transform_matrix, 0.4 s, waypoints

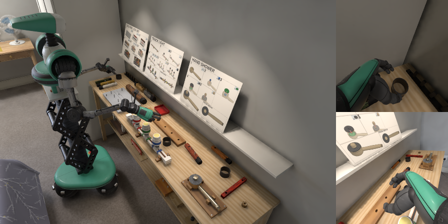R 427 -569 220, 72 25 -65, 33 -94 0, 53, tips 15 13 124, 23 81 125, 7 81 125, -10 40 66, -21 39 59. L 556 468 77, 69 -13 -71, -19 -98 0, 68, tips 15 -5 124, 24 -88 125, 7 -89 125, -10 -41 66, -21 -39 60. Base. Camera -176 -1620 1096, 45 68 -58, 83 -55 1
right matrix: 0.611 0.329 0.720 0.427 0.213 -0.944 0.251 -0.569 0.762 -0.001 -0.647 0.220; gripper: 0.053; thumb: 0.015 0.013 0.124; index: 0.023 0.081 0.125; middle: 0.007 0.081 0.125; ring: -0.010 0.040 0.066; little: -0.021 0.039 0.059
left matrix: 0.700 -0.188 0.689 0.556 -0.134 -0.982 -0.132 0.468 0.701 0.001 -0.713 0.077; gripper: 0.068; thumb: 0.015 -0.005 0.124; index: 0.024 -0.088 0.125; middle: 0.007 -0.089 0.125; ring: -0.010 -0.041 0.066; little: -0.021 -0.039 0.060
base: 0.000 0.000 0.000

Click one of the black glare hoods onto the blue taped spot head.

right matrix: 0.613 0.328 0.719 0.427 0.211 -0.945 0.251 -0.569 0.762 -0.001 -0.648 0.219; thumb: 0.014 0.012 0.124; index: 0.024 0.081 0.125; middle: 0.007 0.080 0.125; little: -0.022 0.039 0.059
left matrix: 0.704 -0.181 0.687 0.585 -0.137 -0.983 -0.119 0.461 0.697 -0.010 -0.717 0.031; index: 0.024 -0.089 0.125; ring: -0.010 -0.041 0.065
